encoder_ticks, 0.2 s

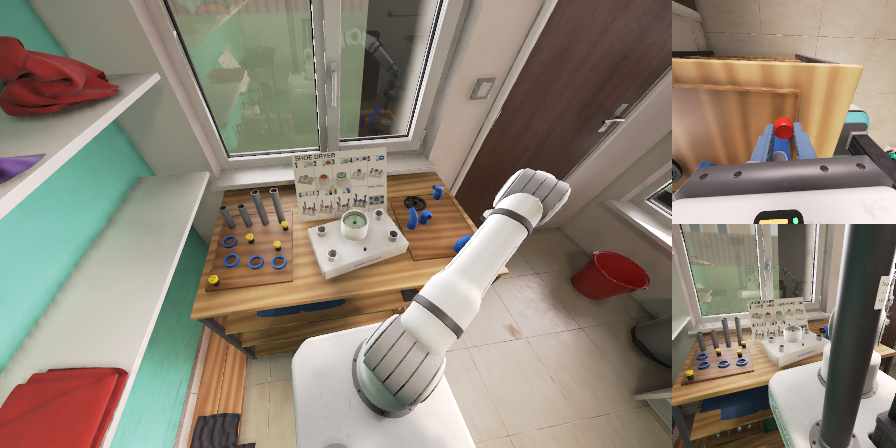R joints 58 63 65 5 61 25, 419 -551 65, -1 17 -99, -100 -6 0, 26. Torso joints 521. Base. Head -12 49. Camera 0 134 790, 65 -13 -75, -20 -98 0
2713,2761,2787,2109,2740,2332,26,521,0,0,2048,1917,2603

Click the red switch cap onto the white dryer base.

2711,2708,2788,2099,2795,2294,15,521,0,0,2048,1917,2603
